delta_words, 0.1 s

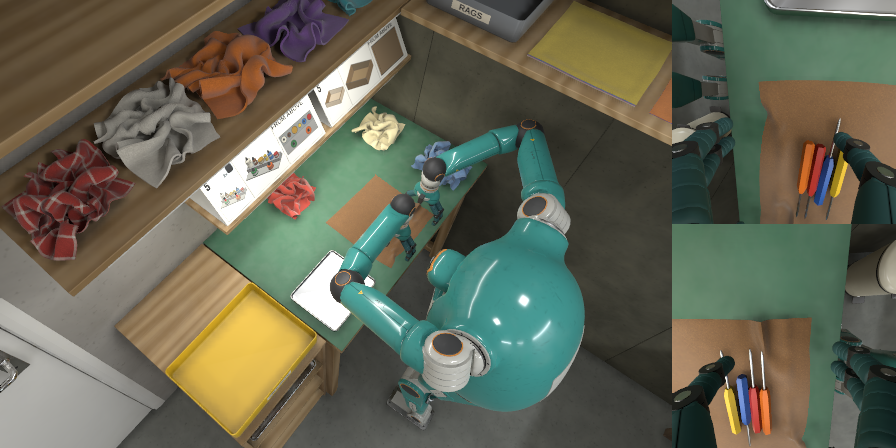R 315 1380 873, -1 100 -1, 79 0 -61, 107, tips 0 -64 146, 12 60 147, -12 60 147. L 210 1378 738, 0 100 -1, -79 1 62, 110, tips 0 64 146, 12 -63 147, -12 -63 147. Base. Camera 1422, 1 86 51, 100 -1 0

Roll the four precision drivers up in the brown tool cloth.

R right 1 away 2 tipaway 0 close 7t500502500i500496500m500496500 L right 0 close 7t500498500i500505500m500505500 B500500500
